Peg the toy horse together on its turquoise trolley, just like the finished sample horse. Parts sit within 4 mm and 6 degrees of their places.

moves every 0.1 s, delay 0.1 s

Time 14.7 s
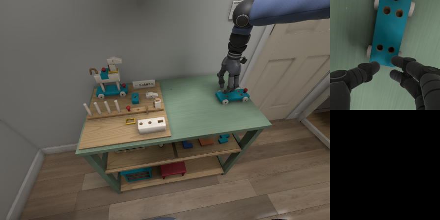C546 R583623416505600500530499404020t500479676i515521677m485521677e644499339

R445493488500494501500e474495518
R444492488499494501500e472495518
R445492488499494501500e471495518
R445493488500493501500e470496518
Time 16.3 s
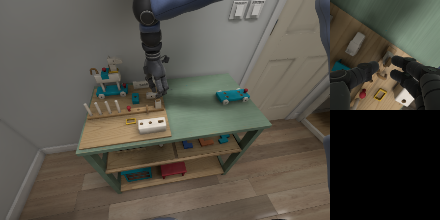C546 R488612396503600501564499423022t500477677i515522678m485522678e583488365

R445493488500494501500
R445493488500494501500
R445493488500494501500
R445494488500493501500
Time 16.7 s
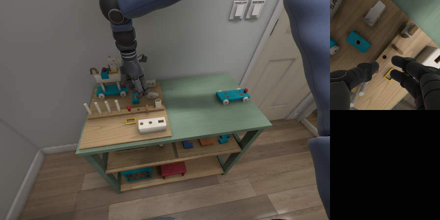C546 R465610391502600500571499429022t500477677i515522678m485522678e563487366

R445494487500493501500
R445493487500494500500e451499495
R445493488501494501500e450499492
R444493488501494501500e451501491
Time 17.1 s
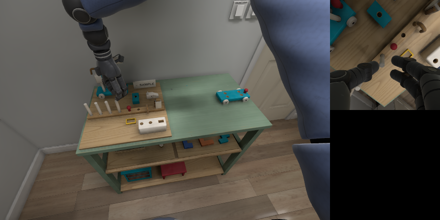C546 R444608387502600500577499436022t500477677i515522678m485522678e542487365

R445494488500494501500e451504490
R446494488500494501500
R451498488500494501500
R458502490501495501500
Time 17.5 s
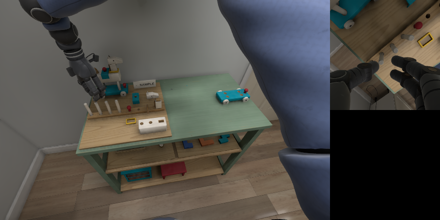C546 R418605382501600500583499444022t500477677i515522678m485522678e521487360

R470506493501496501500
R485508496
R496507498
hold
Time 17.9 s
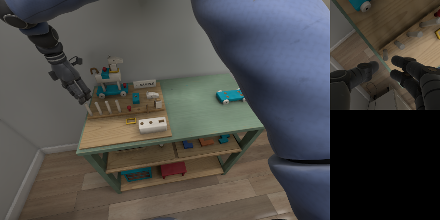C546 R405607379501600501586500449022t500477677i515522678m485522678e508490357

hold
hold
hold
R500499499
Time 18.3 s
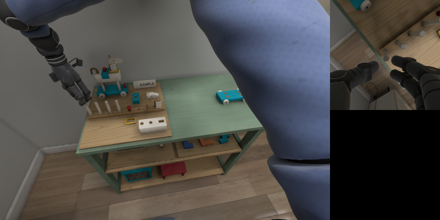C546 R405608379500600501586500449022t500477677i515522678m485522678e508490357

hold
hold
R501500499
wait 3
R500501499
R501505499499500500500
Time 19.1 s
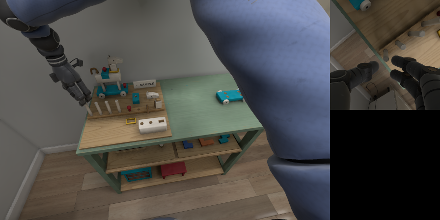C546 R405609379500600501586500449022t500477677i515522678m485522678e509491358

R501511498
R502516498
R501517498
R500516499
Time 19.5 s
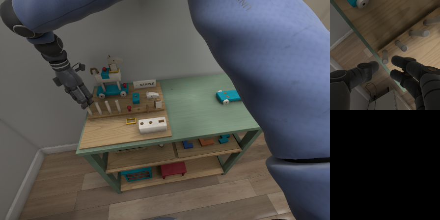C546 R406614379500600500586500449022t500477677i515522678m485522678e508494359

R500512499
R501507499
R501502499
hold
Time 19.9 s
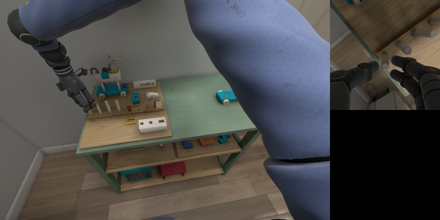C546 R406619378500600500586500449022t500477677i515522678m485522678e508497360

hold
Rt500506500i500494500m500495500
hold
Rt500506500i500494500m500495500
Rt500506500i500494500m500495500
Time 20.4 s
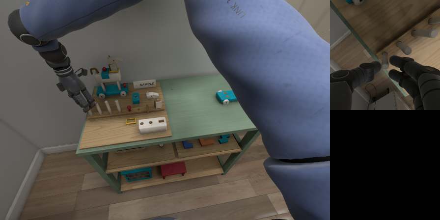C546 R406619379500600500586500449015t500481677i515518678m485518678e508497361

Rt500506500i500494500m500495500
Rt500501500i500499500m500495500
Ri500499499m500495500
Rm500495500
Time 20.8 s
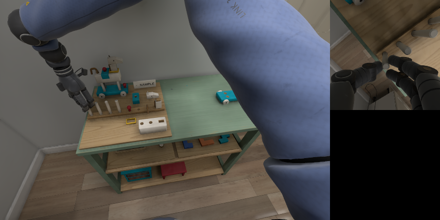C546 R406619379500600500586500449006t500485677i515515679m485512678e508497361

Rt500503499i500497499m500499500
Rt500506498i500495499m500499499
R500499499t500507497i500494498m500498498
Ri500493498
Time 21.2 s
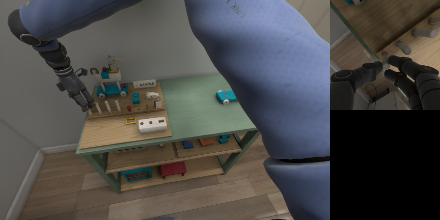C546 R406619379500600500586500449004t500486677i515515679m485509678e508497361

R500496499
R500491499
R500482500
R500471500
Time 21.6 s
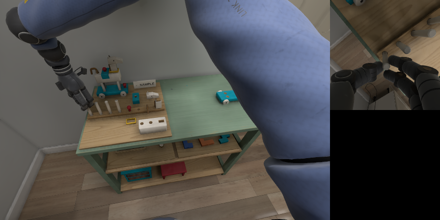C546 R405617379500600500586500449002t500487676i515515679m485508676e508497360

R503461499
R508453497e509471489
R519454495
R534465492
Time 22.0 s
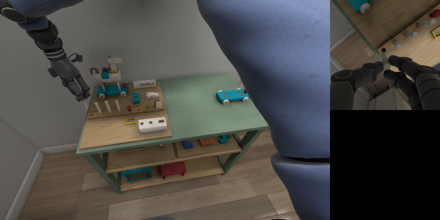C546 R408601378500600500586500449002t500487676i515515679m485508676e511487357

R547480492
R554492494
R556500498
R555503503
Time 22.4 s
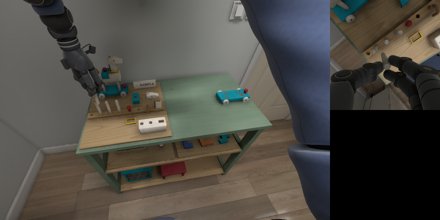C546 R427594376500600501586501449002t500487676i515515679m485508676e530479358

R555502506e549497506
R554502509t500504499i500492497e548497503
R554501510e548499502
R554502512e547501501
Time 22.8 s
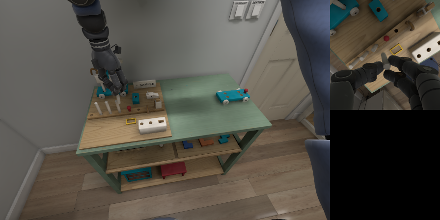C546 R451595379499600500586501449002t500487676i515515679m485508676e552477361

R553502513e546501499
R552502514e545501497
R552501514
R552500514
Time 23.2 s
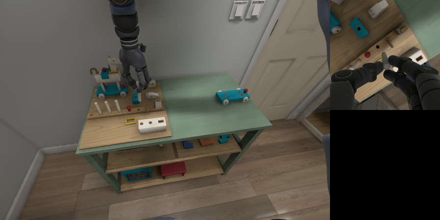C546 R471596384499600500586500449002t500487677i515515679m485508676e573477360

R553501514
R553501514e542503491
R552501515e540502489
R551501515e539503488
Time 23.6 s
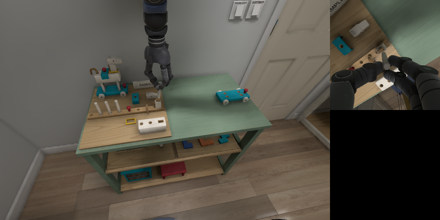C546 R494597390499600500586500449002t500487677i515515679m485508676e593478357

R552502514e539505488
R552501514e539506487
R552501514e537506486
R552501514e535506485
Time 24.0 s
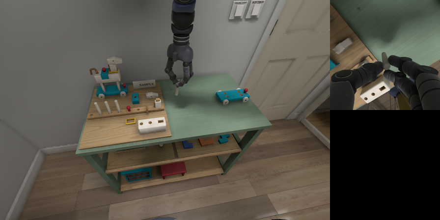C546 R519598398499600500586500449002t500487677i515515679m485508676e610480351

R552501514e534506485
R552501514
R552501514
R553501514
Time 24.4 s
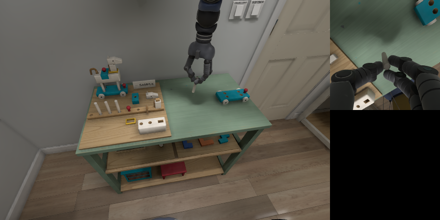C546 R542599404499600499586500449002t500487677i515515679m485508676e625482344

R552501514e527506484
R552501514e524505484
R552500514e523507486
R552501514e522509487
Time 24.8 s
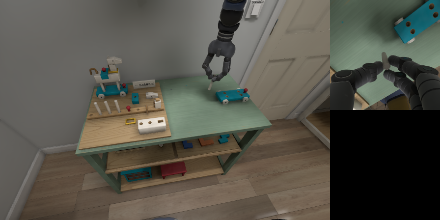C546 R561600410499600500586501449002t500487677i515515679m485508676e637485336

R552501514e520508487
R553501514e518508488
R552500514
R551501514
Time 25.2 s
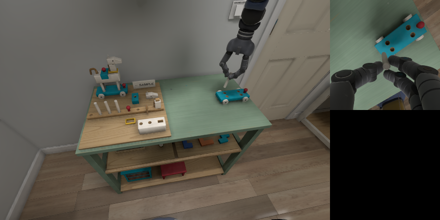C546 R587601417499600499586501449002t500487677i515515679m485508676e646488330

R547501513
R540500511t500504499i500491496
R529500508e504503498
R519499505
